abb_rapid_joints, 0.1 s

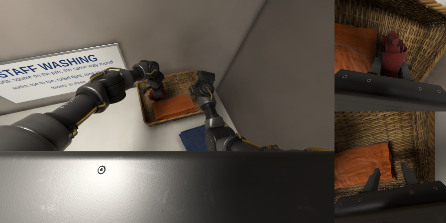R joints 24 -6 -8 75 21 -88 -28, 596 -183 110, 19 6 -98, 28 -96 0, 52. L joints 61 -3 -86 34 -58 -30 45, 627 76 83, 23 7 -97, 93 28 24, 33. Torso joints 942. Base. Head 0 63. Camera 113 0 817, 45 0 -89, 0 -100 0
T_ROB_R: MoveAbsJ [23.8,-6.0,-7.7,75.1,21.0,-87.8,-28.4], vmax, fine, tool0;
T_ROB_R: g_MoveTo 51.7;
T_ROB_L: MoveAbsJ [61.3,-3.3,-86.2,34.5,-58.1,-30.3,45.3], vmax, fine, tool0;
T_ROB_L: g_MoveTo 33.2;
Set_torso [941.7];
Set_base [0.0,0.0,0.0];
Set_head [0.0,63.0];

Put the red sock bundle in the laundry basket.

T_ROB_L: MoveAbsJ [60.9,-5.0,-87.3,29.3,-54.4,-29.0,41.8], vmax, fine, tool0;
T_ROB_L: g_MoveTo 33.1;
Set_base [0.2,0.0,0.0];
Set_head [-0.1,62.9];
